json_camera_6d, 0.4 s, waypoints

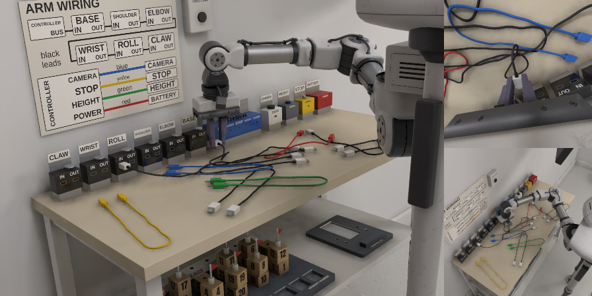R -13 -20 1364, 3 91 41, -92 18 -34, 17. Base. Camera 460, -6 -95 -31
{"arm": {"position": [-0.013, -0.020, 1.364], "rotation": [0.389, 0.371, -0.843, -0.921, 0.185, -0.343], "gripper": 0.017}, "base": [0.000, 0.000, 0.000]}

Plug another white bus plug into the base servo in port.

{"arm": {"position": [0.003, 0.012, 1.370], "rotation": [0.061, 0.410, -0.910, -0.995, 0.093, -0.025], "gripper": 0.000}, "base": [0.000, 0.000, 0.000]}
